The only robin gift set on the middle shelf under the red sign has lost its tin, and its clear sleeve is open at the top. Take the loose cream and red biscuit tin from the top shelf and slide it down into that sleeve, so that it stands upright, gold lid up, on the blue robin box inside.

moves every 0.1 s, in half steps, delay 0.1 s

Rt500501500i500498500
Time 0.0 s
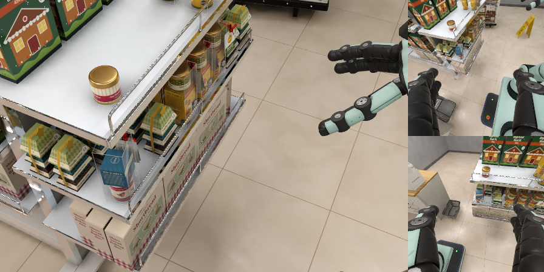C548 R557631397421557522530505595152t500408677i515590678m485590678e576610303 L483631301504564576600501494152t500592677i515409678m485409678e502627172

Rt500494496
Rt500501500i500490503
Rt500504501i500489503
Rt500507503i500489503
Rt500505502i500492502
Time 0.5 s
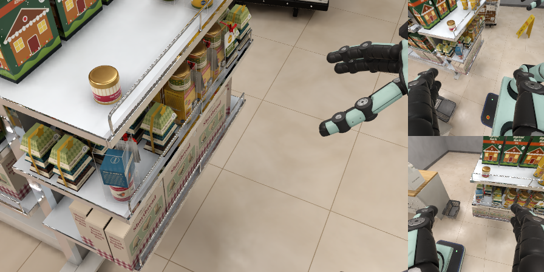C548 R557631397421557522530505595152t500410676i515580681m485590678e576610303 L483631301504564576600501494152t500592677i515409678m485409678e502627172

Rt500504501i500493501
Rt500503501
Rt500503501i500496500
Rt500504501i500496500
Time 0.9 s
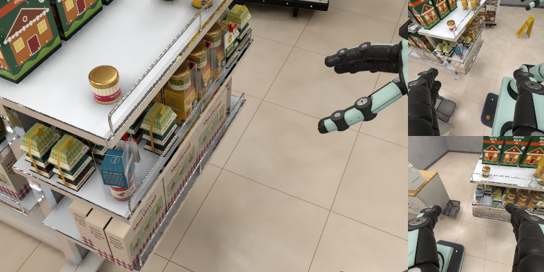C548 R557631397421557522530505595144t500415678i515572682m485590678e576610303 L483631301504564576600501494152t500592677i515409678m485409678e502627172

Ri500496500
Rt500503501i500496500
Rt500503500i500496499
Rt500503500i500496499
Rt500503500i500496499
Rt500505500i500495499e515502495
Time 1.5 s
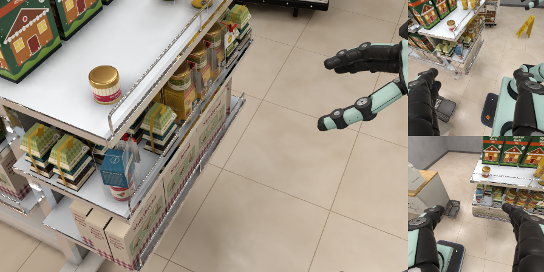C548 R557631397421557522530505595134t500421679i515564681m485590678e576610303 L483631301504564576600501494152t500592677i515409678m485409678e502627172

Rt500505500i500494499e530506489
Rt500505500i500494499e537508487
Rt500506500i500495499e537508487
Rt500506500i500495499e537508488
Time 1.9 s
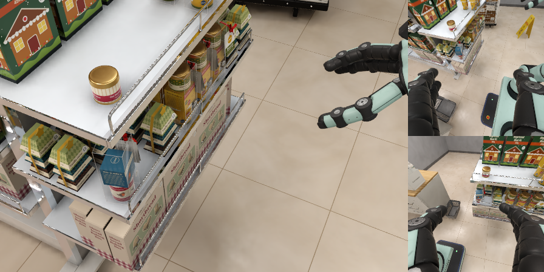C548 R557631397421557522530505595124t500427679i515558680m485590678e583611300 L483631301504564576600501494152t500592677i515409678m485409678e502627172

Rt500506500i500495499e537508488
Rt500506500i500495499e536508490
Rt500506500e538510491
Rt500506499i500498499e538512493
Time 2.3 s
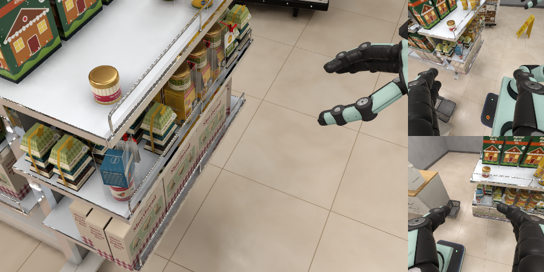C548 R557631397421557522530505595114t500435679i515552679m485590678e591613298 L483631301504564576600501494152t500592677i515409678m485409678e502627172

Rt500505499e540512493
Rt500505499e540512495
Rt500506499e540512495
R500500500t500506499e539512497
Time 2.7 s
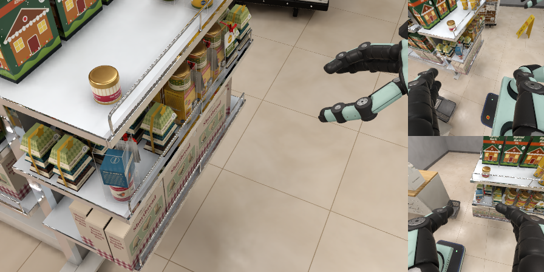C548 R557631397421557522530505595106t500441678i515550678m485590678e600616298 L483631301504564576600501494152t500592677i515409678m485409678e502627172

R484504509t500506499e531508506
R464510520t500504499e512498514
R437516535498498500500e484486530
R414522547e468476541
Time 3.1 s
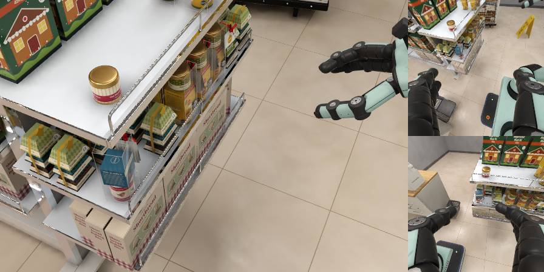C548 R552632400421557521529505595100t500448677i515550678m485590678e602615301 L483631301504564576600502494152t500592677i515409678m485409678e502627172

R400526557498498502500e464474552
R395528560498498502500e465474559
R393528560498498502500t500499500e468478565
R391528559498498502500e469480569
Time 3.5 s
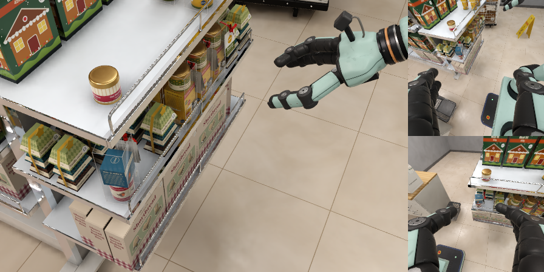C548 R531637411421558518527508596099t500449677i515550678m485590678e595610314 L483631301503564577600502494152t500592677i515409678m485409678e502627172

R391528561500498502500e470484576
R393528562500498502500e473488580
R393528562499498504500e476492585
R391528559499498504500
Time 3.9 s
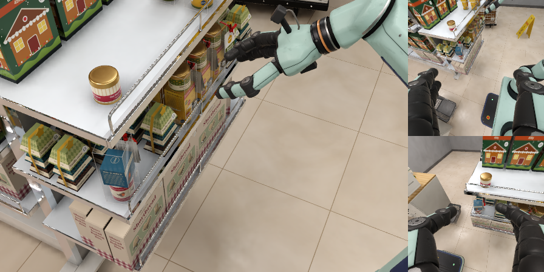C548 R508643424420558514524510596100t500448677i515550678m485590678e589607331 L483631301503564577600502494152t500592677i515409678m485409678e502627172

R391530559500498502500
R393532560500498502500
R393536560500500502500
R394536558498500502500
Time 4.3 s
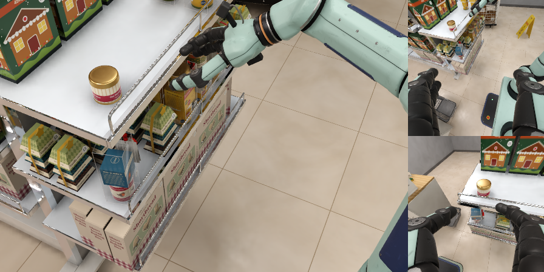C548 R485650436419558511522511597100t500448677i515550678m485590678e585609354 L483631301503564577600502494152t500592677i515409678m485409678e502627172

R399536552498498502500
R410534548
R432526536501500504500
R455514522502500502500
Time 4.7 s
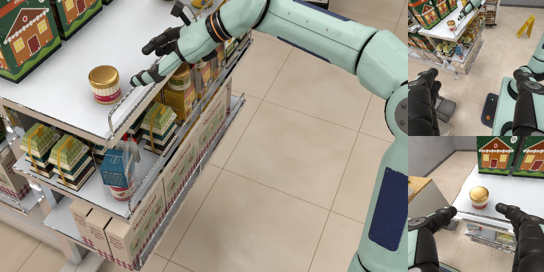C548 R465658446419558509520514597100t500448677i515550678m485590678e579616375 L483631301503564576600502494152t500592677i515409678m485409678e502627172

R480506510
R493502503
hold
hold
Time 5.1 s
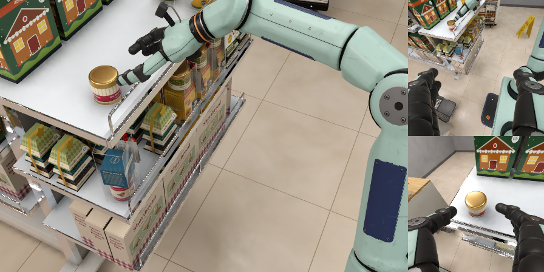C548 R460659448419558509520513597100t500448677i515550678m485590678e578617377 L483631301503564576600501494152t500592677i515409678m485409678e502627172

hold
R484512501t500501500
R467526504
R457534504500500502500
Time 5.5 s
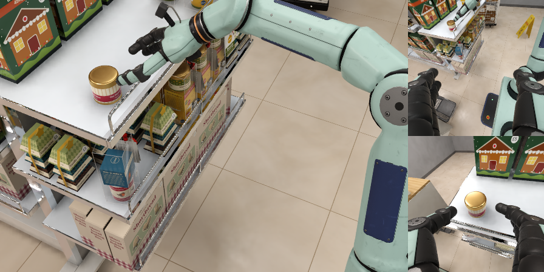C548 R458660448419558509520513597100t500448677i515550678m485590678e577618380 L483631301503564576600502494152t500592677i515409678m485409678e502627172

R457534504
R463528503
R469522502500500500500
R475518503
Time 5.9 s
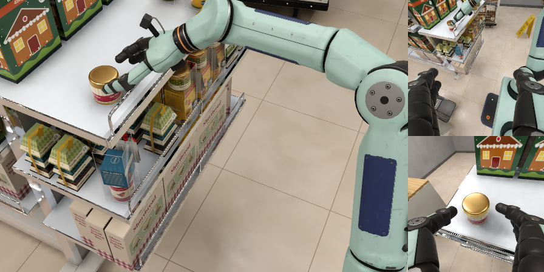C548 R450667449418557509520513597099t500449677i515550678m485590678e573622385 L483631301503564576600502494152t500592677i515409678m485409678e502627172

R479514502
R487508502
hold
R500500498
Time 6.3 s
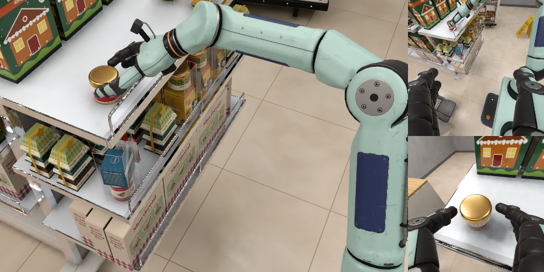C548 R446670450418557509520513597099t500449677i515550678m485590678e572623387 L483631301503564576600501494152t500592677i515409678m485409678e502627172

hold
hold
Rt500503500i500497500
R500500500
Rt500503500i500497500
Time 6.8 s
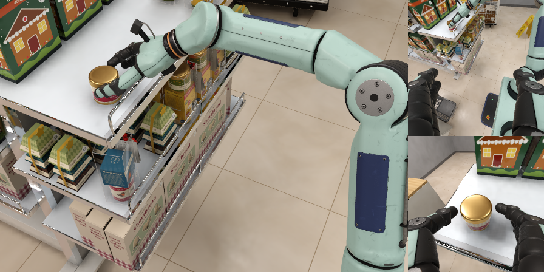C548 R446670449418557509520513597096t500451677i515548678m485590678e572623387 L483631301504564576600501494152t500592677i515409678m485409678e502627172

Rt500503500i500497500
Rt500503500i500497500
Rt500503500i500497500
Rt500503500i500497500
Rt500503500
Rt500503500i500497500
Rt500503500
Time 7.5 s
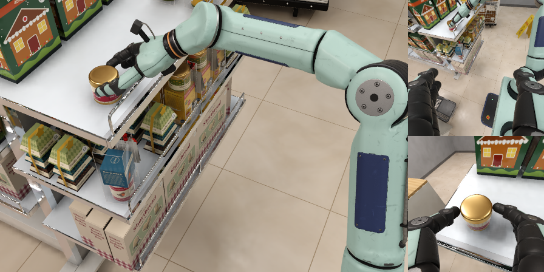C548 R446670449418557509520514597089t500456677i515544678m485590678e572623387 L483631301504564576600501494152t500592677i515409678m485409678e502627172

Rt500503500
Rt500503500
hold
R500498500i500497500
R500494500
R502486500
R502476498502500502500
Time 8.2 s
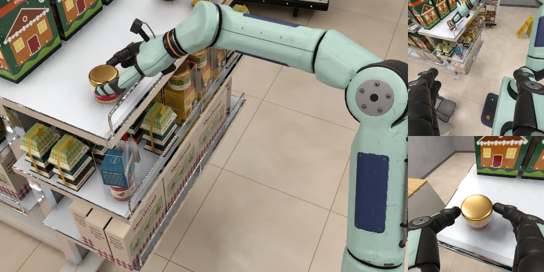C548 R446668449418557509520514597089t500456677i515545678m485590678e572623387 L483631301504564576600501494152t500592677i515409678m485409678e502627172

R507458497501500506500
R509436496502502511500
R518428489501502514500
R530434479502502521500
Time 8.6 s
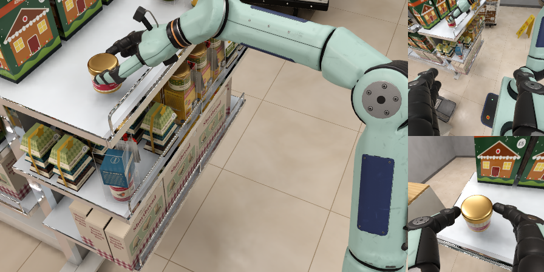C548 R448657448415551510520514597089t500456677i515545678m485590678e575620382 L483631301504564576600501494152t500592677i515409678m485409678e502627172

R539448475504502523500
R541472475504502521500
R537490474503502519500
R537498476501502516500
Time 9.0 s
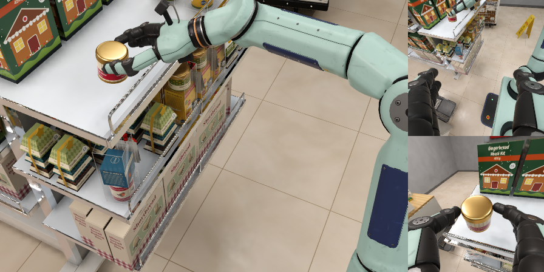C548 R457649443408537513520514597089t500456677i515545678m485590678e581614369 L483631301504564576600501494152t500592677i515409678m485409678e502627172

R539498475503502519500
R546500470504502523500
R551502467503502525500
R551506467503502525500
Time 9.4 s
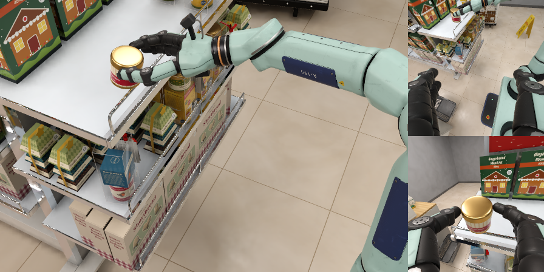C548 R466649437404523516519515597089t500456677i515545678m485590678e584610357 L483631301504564576600501494152t500592677i515409678m485409678e502627172

R551516467505502527500e505492460
R549528466504502531500e502496478
R537546474504502531500
R524562482507502530500
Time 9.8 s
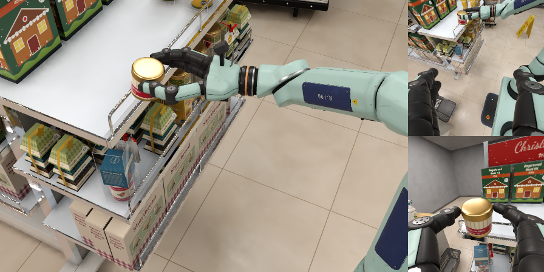C548 R476654430402502518518516597089t500456677i515545678m485590678e585609352 L483631301504564576600501494152t500592677i515409678m485409678e502627172

R512578492505502527500
R503586496505502525500
R498588498506502523500
R498584500504502523500
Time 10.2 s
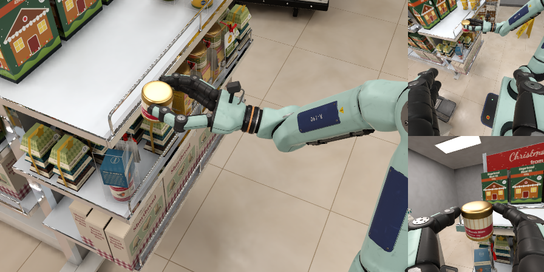C548 R478671429404483520518516597089t500456677i515545678m485590678e583615372 L483631301504564576600501494152t500592677i515409678m485409678e502627172

R496568499505502519500
R496548499504500513500
R498526498
hold
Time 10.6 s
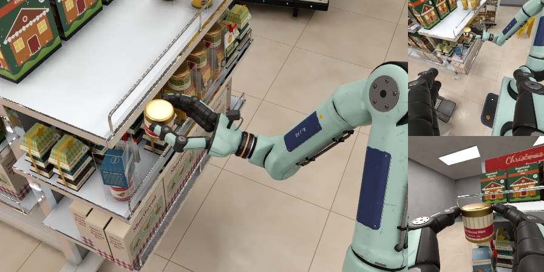C548 R477682429406473521517516597089t500456677i515545678m485590678e580624389 L483631301503564576600501494152t500592677i515409678m485409678e502627172

R500500500500500500500
hold
hold
hold
R501516496499500496500
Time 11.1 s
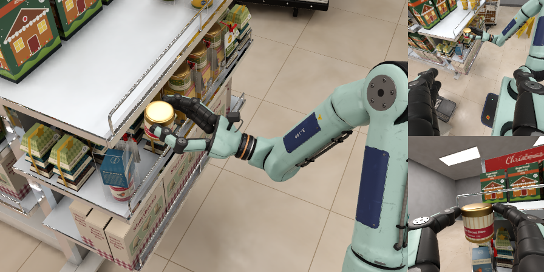C548 R477682429406473521517516597089t500456677i515545678m485590678e580624389 L483631301504564576600501494152t500592677i515409678m485409678e502627172

R501534494498500491500
R501550494496500487500
R497558495497500483500
R480552500497500485500
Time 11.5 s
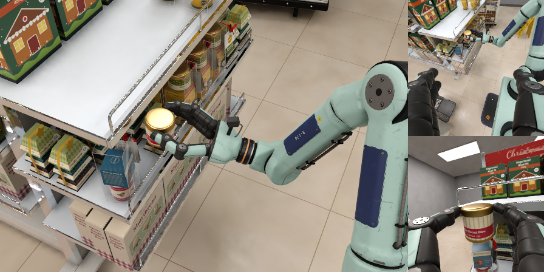C548 R477690428404480521518516597089t500456677i515545678m485590678e580626391 L483631301504564576600501494152t500592677i515409678m485409678e502627172

R460540505498500489500
R445522510499500494500
R439508513499500496500
R435500512
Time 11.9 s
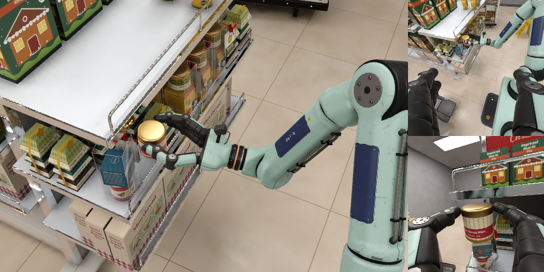C548 R468697430403486521519516597089t500456677i515545678m485590678e575630397 L483631301503564576600502494152t500592677i515409678m485409678e502627172

R435498512
R436498515
R440498515
R451498511
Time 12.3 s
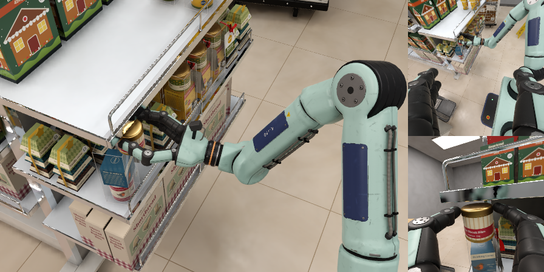C548 R455697433403486521519516597089t500456677i515545678m485590678e569634401 L483631301503564576600502494152t500592677i515409678m485409678e502627172

R460498509
R468498506
R475498505
R483500503
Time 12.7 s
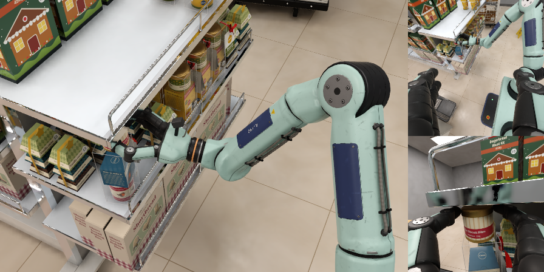C548 R446697434403486521519516597089t500456677i515545678m485590678e565636403 L483631301503564576600502494152t500592677i515409678m485409678e502627172

hold
hold
hold
hold
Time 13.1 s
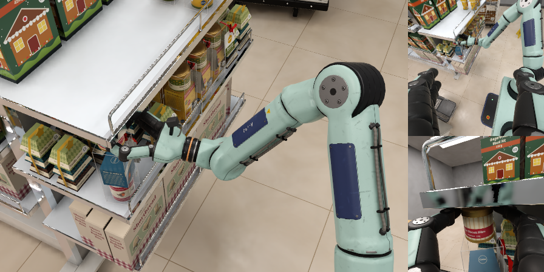C548 R445697435403487521519516597089t500456677i515545678m485590678e564636403 L483631301504564576600501494152t500592677i515409678m485409678e502627172

R502506500
R502512500
R502518502
R500520502
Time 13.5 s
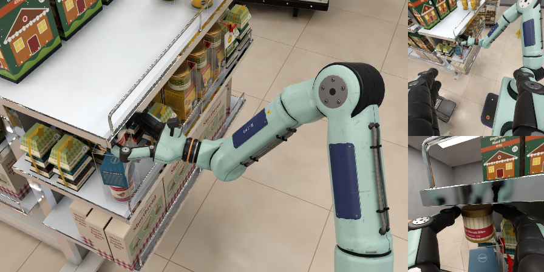C548 R445699435403487521519516597089t500456677i515545678m485590678e564638404 L483631301504564576600501494152t500592677i515409678m485409678e502627172

R500526500e498522520
R500530500
R502532500
R500532500
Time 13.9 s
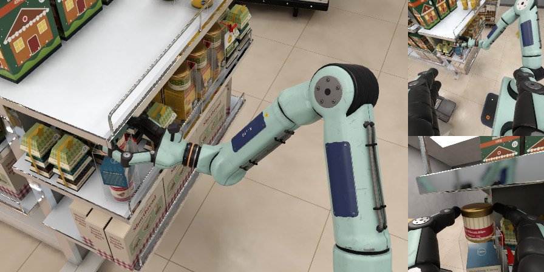C548 R445705435403487521519516597089t500456677i515545678m485590678e563642408 L483631301504564576600501494152t500592677i515409678m485409678e502627172

R500530500
R500524500
R500514500
hold
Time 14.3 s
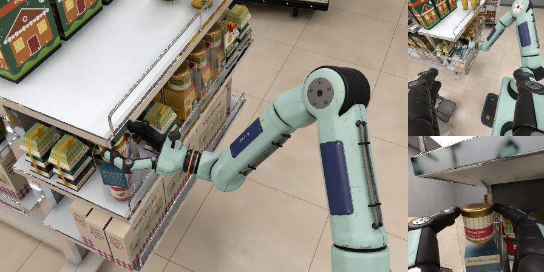C548 R445710435403487521519516597089t500456677i515545678m485590678e562646411 L483631301504564576600501494152t500592677i515409678m485409678e502627172

hold
hold
Rt500481499i500516499m500468500
Rt500474498i500522499m500472500
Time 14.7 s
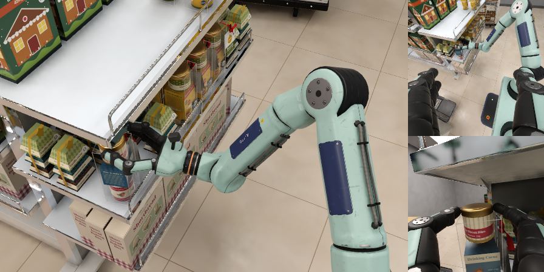C548 R445710435403487521519516597089t500456677i515545678m485589678e562646411 L483631301504564576600501494152t500592677i515409678m485409678e502627172

Rt500474498i500524499m500482499
R504500499t500486499m500503498
R517496497t500492500i500509500m500509499
R532492494t500492501i500508501m500511500
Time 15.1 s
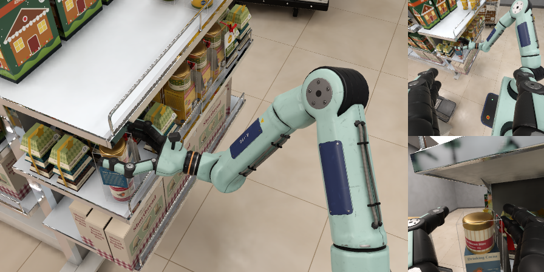C548 R446710435403487521519516597117t500428676i515569678m485566678e562645411 L483631301504564576600501494152t500592677i515409678m485409678e502627172

R545490490t500492501i500509500m500511500
R551490487t500492501i500510500m500511500
R562492485t500492501i500510500m500511500
R572494483t500489500i500511500m500511500
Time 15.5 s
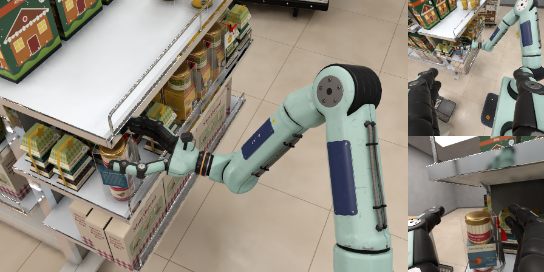C548 R456708433403487522519516597140t500418677i515581678m485580678e568640407 L483631301504564576600501494152t500592677i515409678m485409678e502627172

R576496484t500493500i500508500m500508500
R572496485t500495499i500504500
R555498488
R536498490
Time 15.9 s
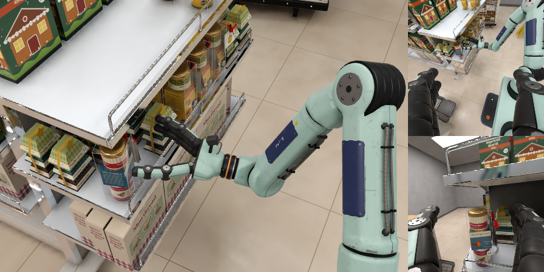C548 R471708429403487522520516597152t500409677i515591678m485591678e576636403 L483631301504564576600501494152t500592677i515409678m485409678e502627172

R519500495t500499500
hold
hold
hold
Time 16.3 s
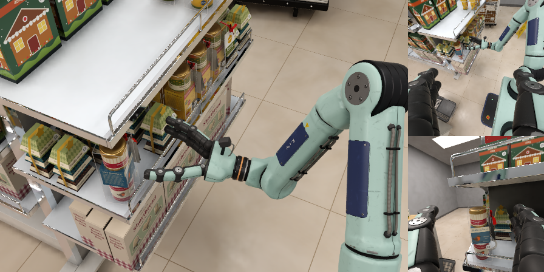C548 R475708428403487521519516597152t500408676i515591678m485591678e577636403 L483631301504564576600501494152t500592677i515409678m485409678e502627172

hold
hold
hold
hold
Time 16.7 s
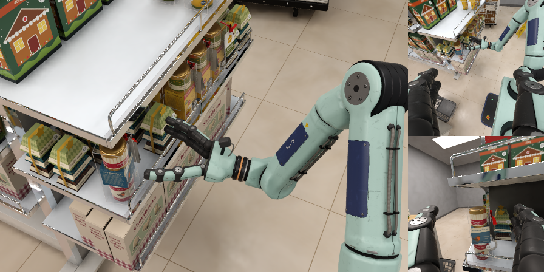C548 R474708428403487521519516597152t500408676i515591678m485591678e577636403 L483631301503564576600501494152t500592677i515409678m485409678e502627172

hold
hold
hold
hold
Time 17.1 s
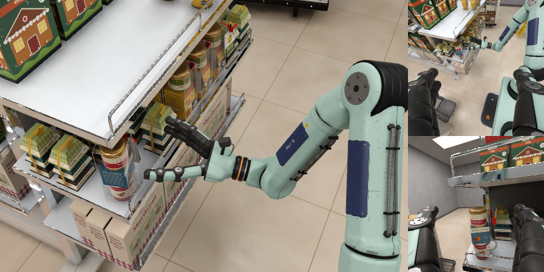C548 R474708428403487521519516597152t500408676i515591678m485591678e577636403 L483631301504564576600501494152t500592677i515409678m485409678e502627172

done
